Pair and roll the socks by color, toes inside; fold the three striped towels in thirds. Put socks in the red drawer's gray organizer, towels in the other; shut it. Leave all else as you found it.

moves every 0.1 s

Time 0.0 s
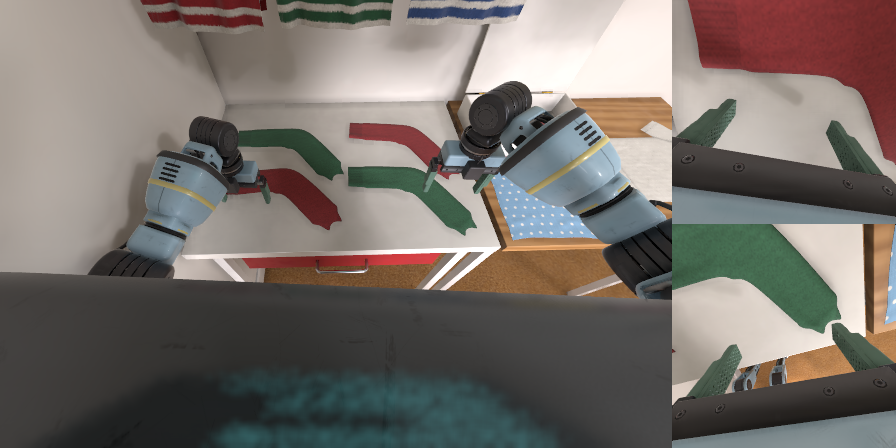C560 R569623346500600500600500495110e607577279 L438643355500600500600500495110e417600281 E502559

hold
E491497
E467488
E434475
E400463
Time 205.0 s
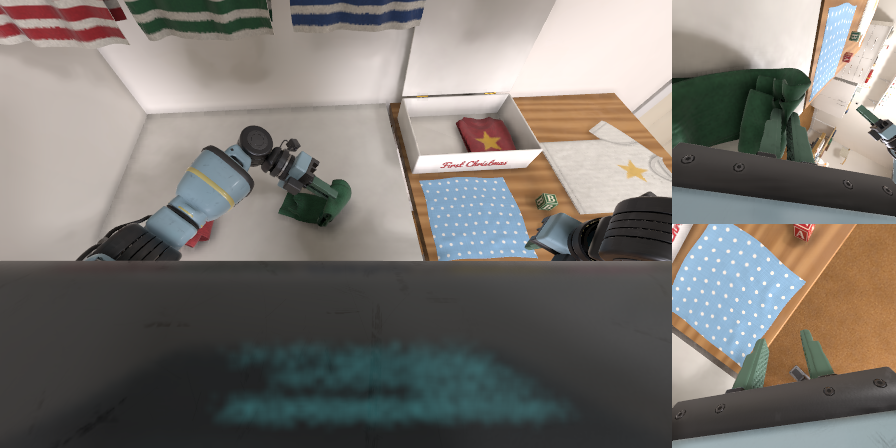C562 R598614294522593529578501438040e645543233 L499633340580555476553417484008e421596285 E500562

L500500500
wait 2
L496502501500498500500
L491505502500496501500
L489506503500496501500
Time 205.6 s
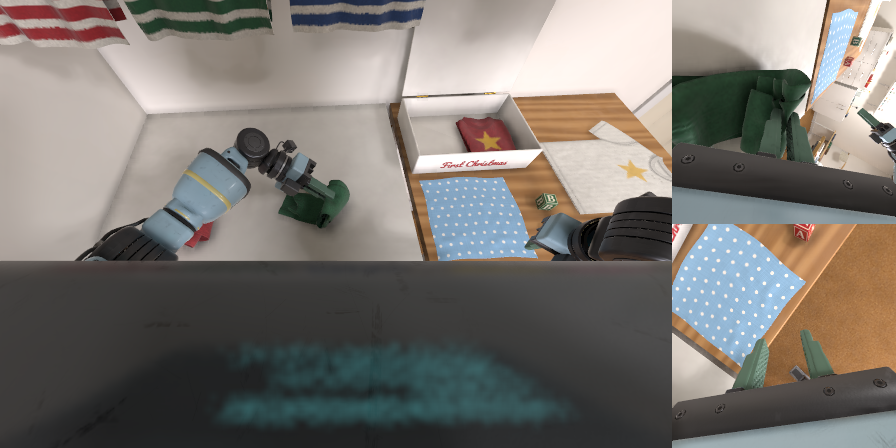C562 R598614294522593529578501438040e645543233 L496634340580556479554417485008e419596284 E500562

L489506503500496500500
L489506503500495500500
L489506503500495501500
L489506503500496503500
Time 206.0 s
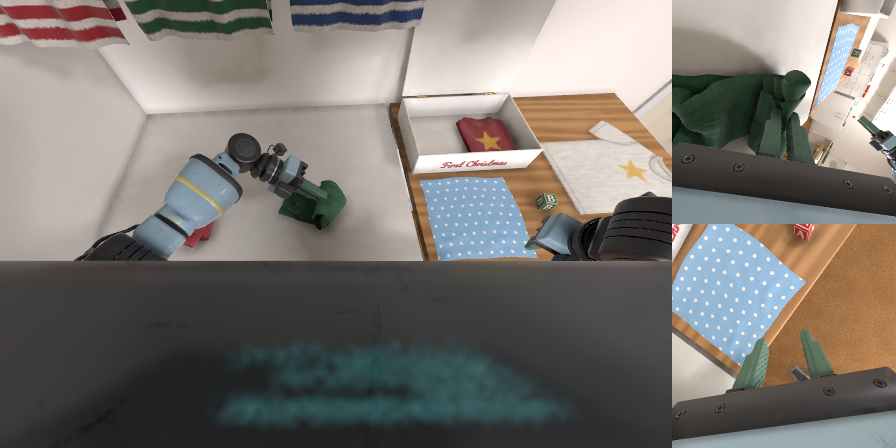C562 R598614294522593529578501438040e645543233 L492637342580557484556418489008e416597281 E500562

L489506503501497505500e490497500
L489507504501497506500
L489506504501497506500
L490506503501497506500
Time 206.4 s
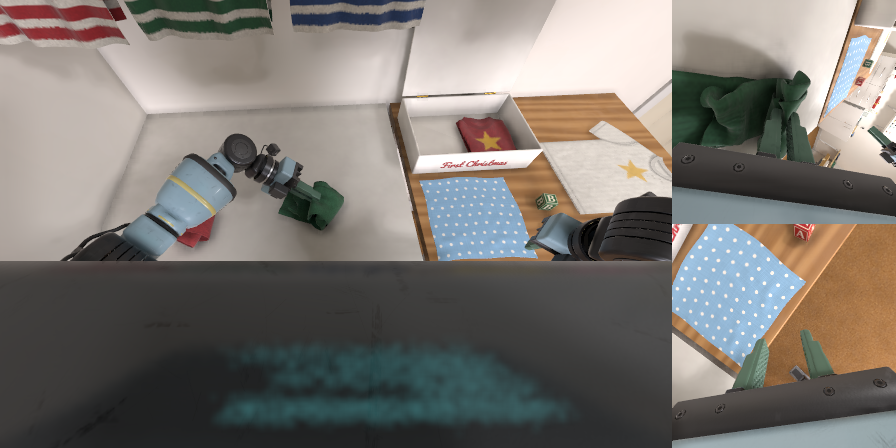C562 R598614294522593529578500438040e645543232 L488639343576563488563423490008e412596281 E500562

L489506504501497506500
L490506503500497506500
L493505502500498505500
L494504502500499505500
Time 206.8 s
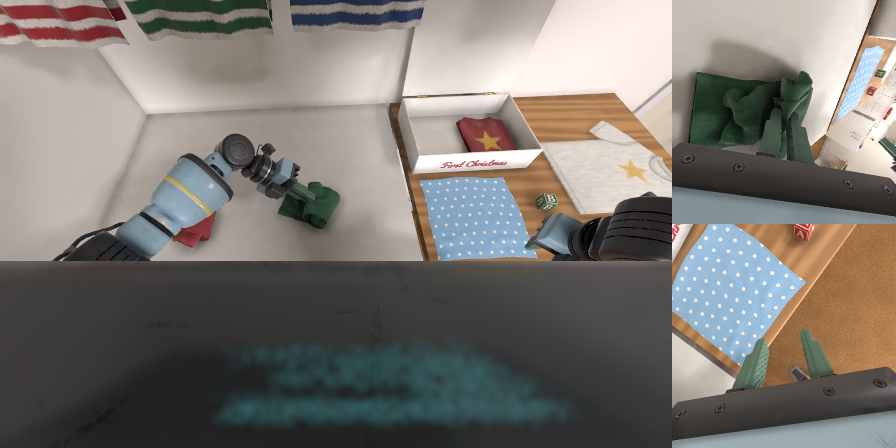C562 R598614294522593529578501438040e645543232 L484642344571570492570429492008e410595281 E500562

L493504502500499505500
hold
L498501500
hold
hold
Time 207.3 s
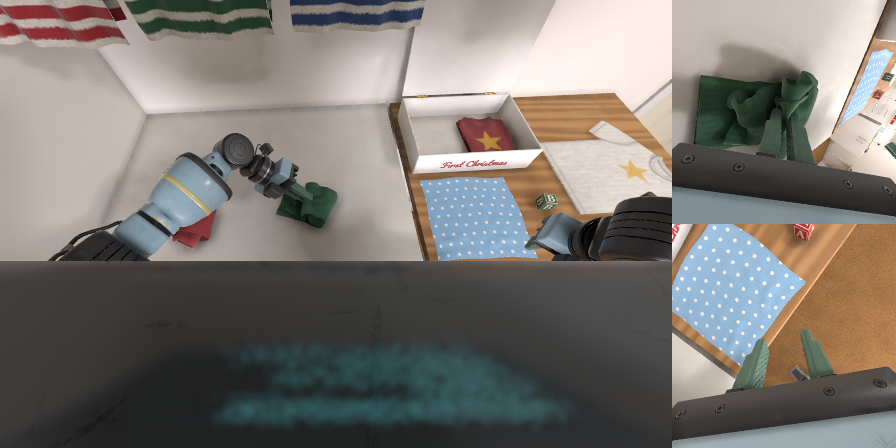C562 R598614294522593529578500438040e645543232 L482642345568573492572431492008e409595281 E500562

L500501500501500507500
L500501500502500514500
L500500500502501517500
L499501500501501518500
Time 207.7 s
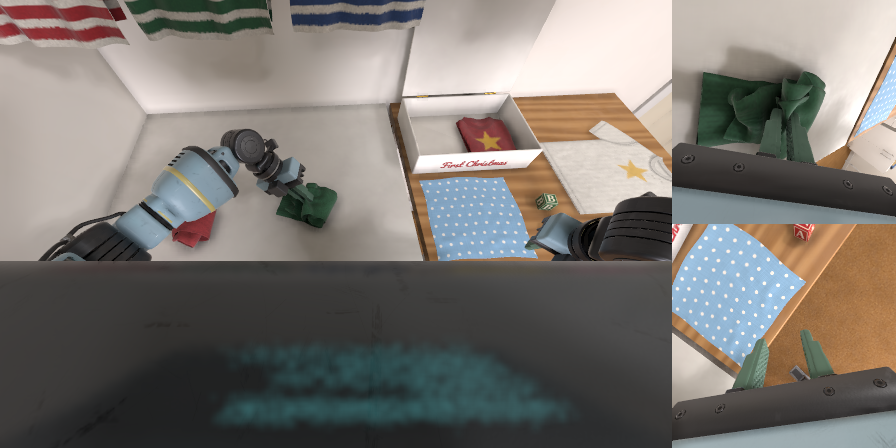C562 R598614294522593529578500438040e645543233 L482643345556583494582444490008e410592284 E500562

L499500500502501518500
L499500501502501516500
L500500500501501510500
hold
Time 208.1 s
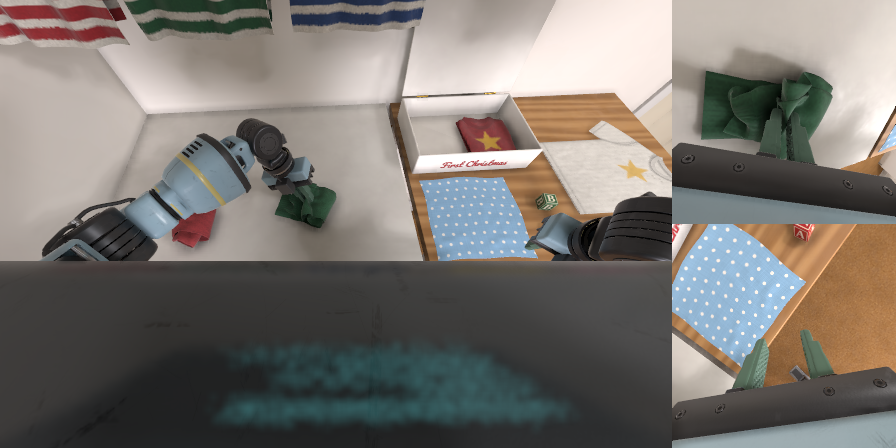C562 R598614294522593529578501438040e645543232 L482643345536593495592464488008e413589288 E500562

hold
hold
L496501501500500500540
L493501501500500500540
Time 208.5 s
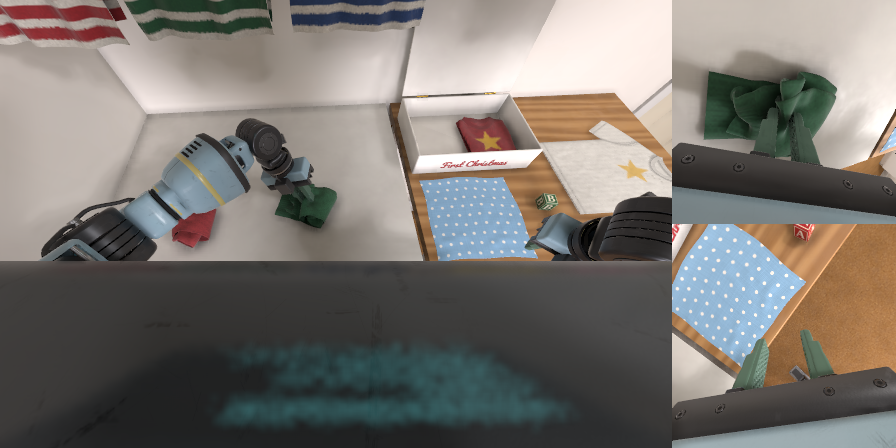C562 R598614294522593529578501438040e645543233 L481643345536593495592464488023e413589288 E500562

L492501501500500500536
L492501501
L492502501
L493502501
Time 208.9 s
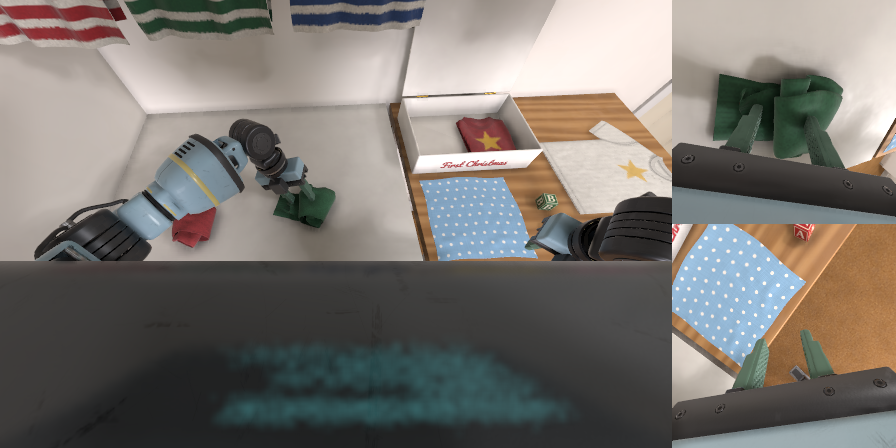C562 R598614294522593529578501438040e645543232 L477644345536593495592464488051e411589287 E500562

L496501500
hold
hold
hold
L498494500501501504500
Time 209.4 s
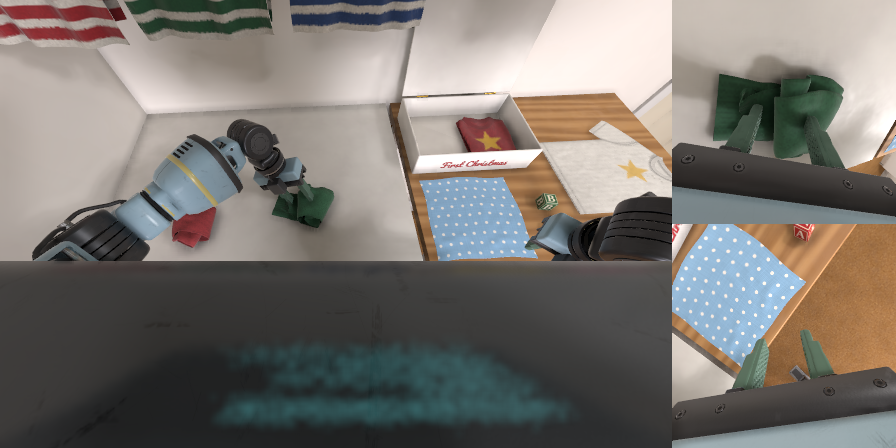C562 R598614294522593529578501438040e645543232 L477644345536593495592464488051e410589287 E500562

L497488501501501509500
L497485501501502510500
L499487500501503510500
L506490499502503509500
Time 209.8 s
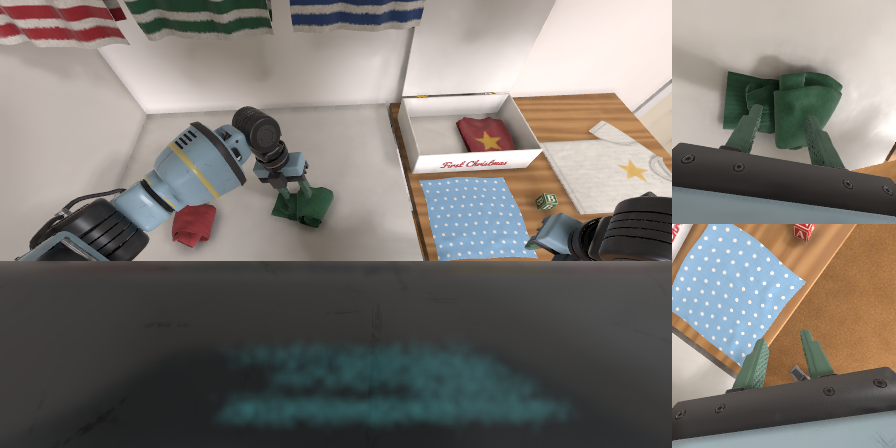C562 R598614294522593529578500438040e645543232 L475639346523597496596477485051e411585290 E500562

L513492497502504508500
L516494496501505507500
L517494496501505507500e516492510
L517494496502504507500
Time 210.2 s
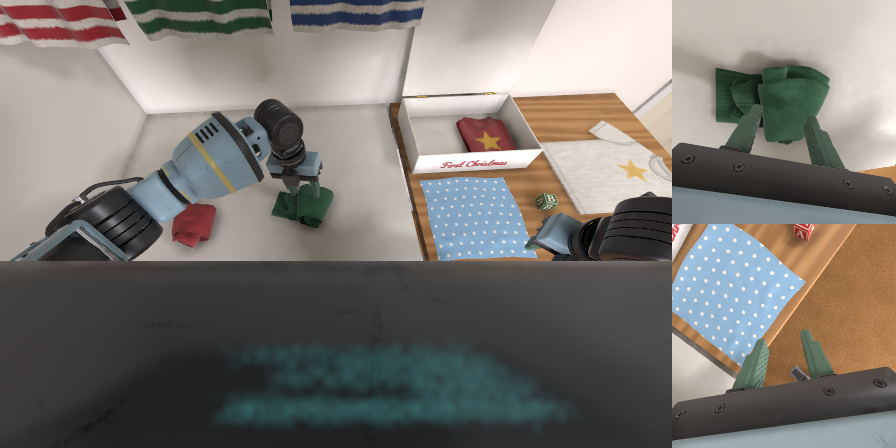C562 R598614294522593529578500438040e645543233 L481636344512599498597488478051e418582294 E500562

L517493496502505507500
L516494496501505507500
L515494497501504506500
L510496498
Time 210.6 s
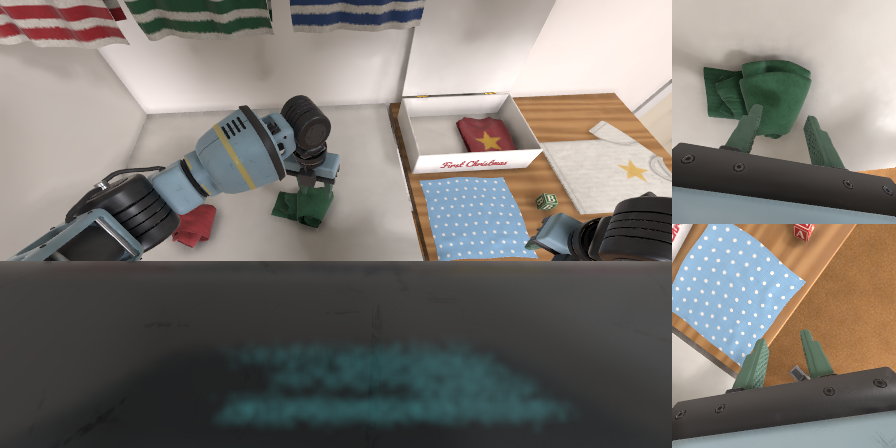C562 R598614294522593529578500438040e645543232 L488633342502600500596498471051e425580297 E500562

L503499499500501501500
hold
hold
L502505500502500506500
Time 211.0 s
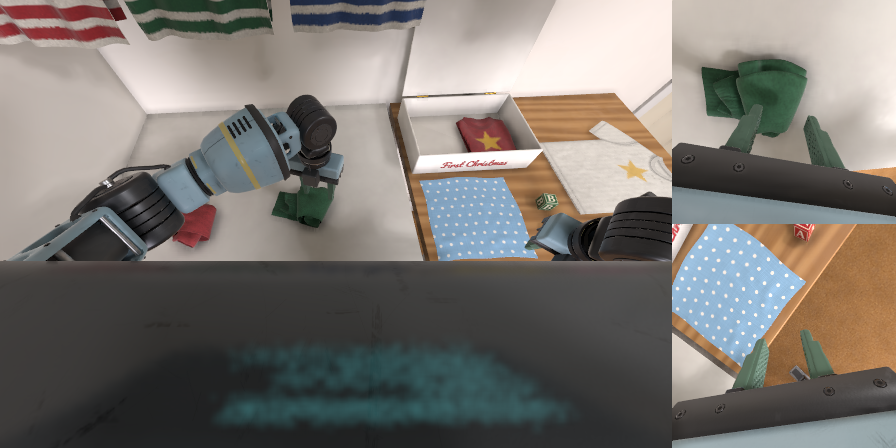C562 R598614294522593529578500438040e645543232 L489633342501600500596499471051e427580298 E500562

L504511500504501513500
L505513499505501515500
L504512500505501515500
L504511500505501515500
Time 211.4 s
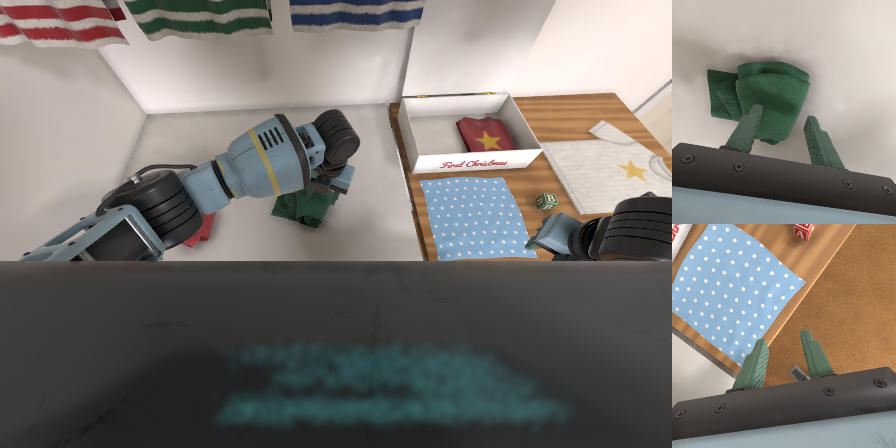C562 R598614294522593529578500438040e645543233 L491638342481598506593520470051e436579299 E500562

L504511500504500514500
L501513500503500509500
L498514501
L495515501
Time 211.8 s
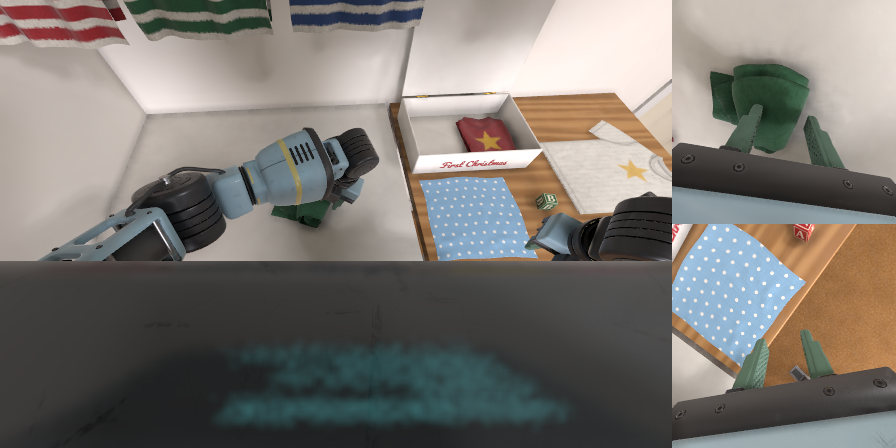C562 R598614294522593529578501438040e645543233 L491643342468594511589534471051e444580298 E500562

L495514501
L497509501
hold
hold
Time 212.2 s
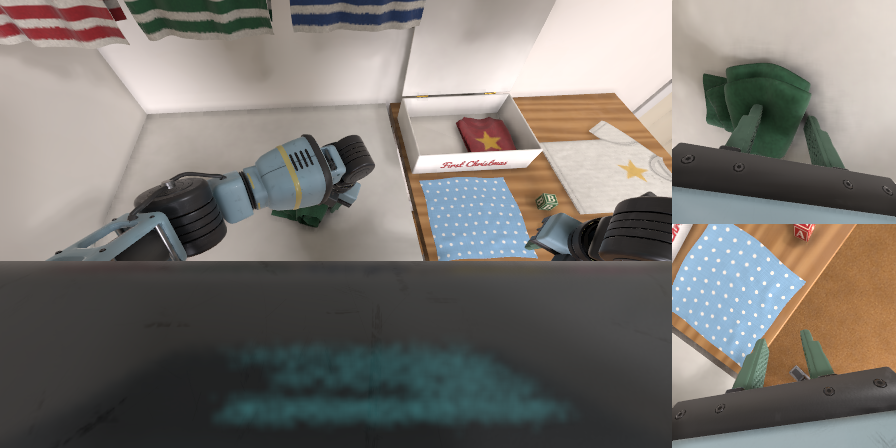C562 R598614294522593529578501438040e645543233 L490647343468594511589534471051e444581297 E500562

hold
hold
L500501500500500500495
L499501500
L499501500500500500495
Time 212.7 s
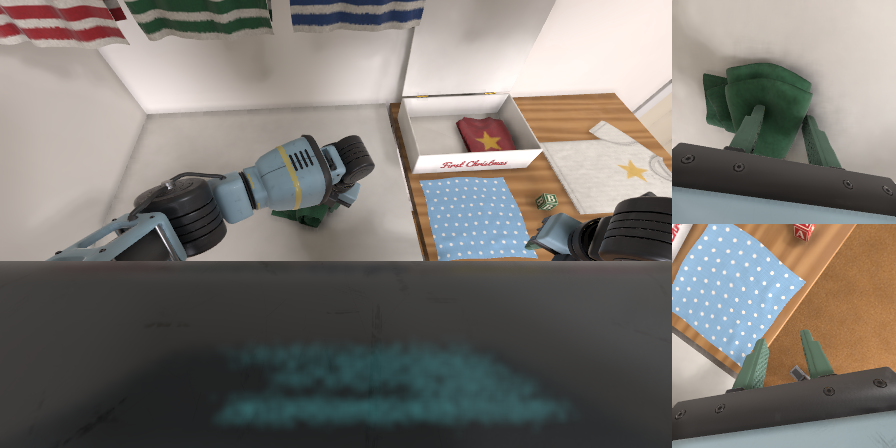C562 R598614294522593529578501438040e645543233 L490647343468594511589534471042e444581297 E500562

L498502501
L499502501499500499495
L499502500
L499501500500500500495
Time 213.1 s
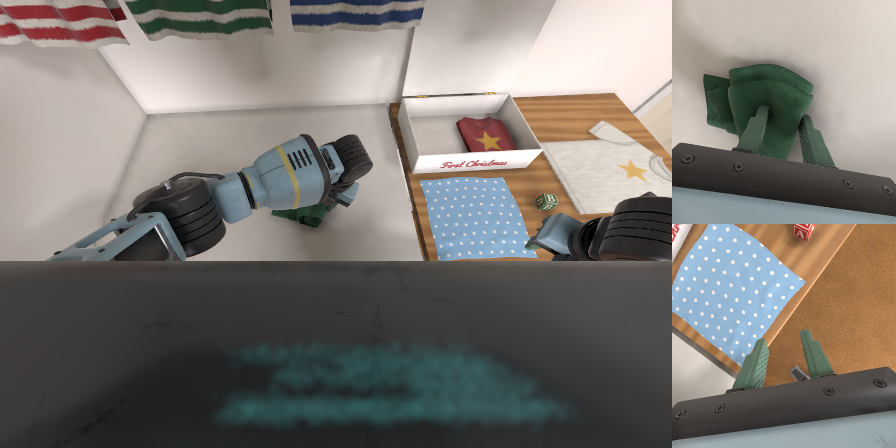C562 R598614294522593529578500438040e645543233 L489648343468594510590534471033e443581297 E500562

hold
L500501500500500500495
hold
L501502500500500499495
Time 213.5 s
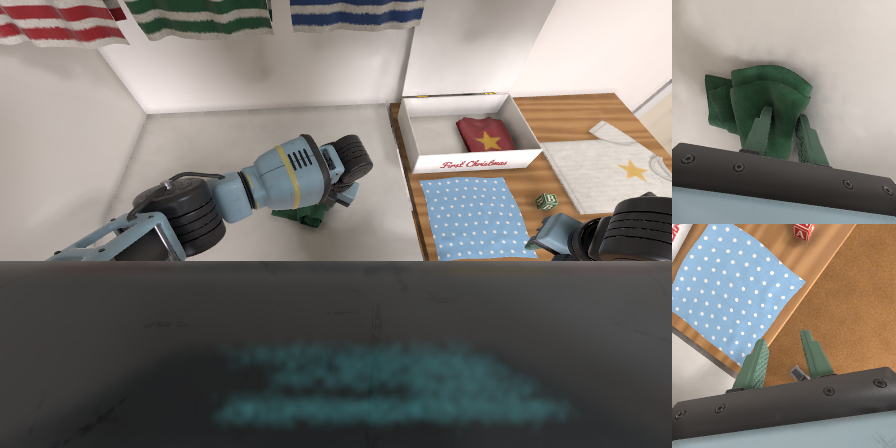C562 R598614294522593529578500438040e645543233 L489647343467594511589534471025e443581297 E500562

hold
L500502499500500500495
hold
L500502499500500499495
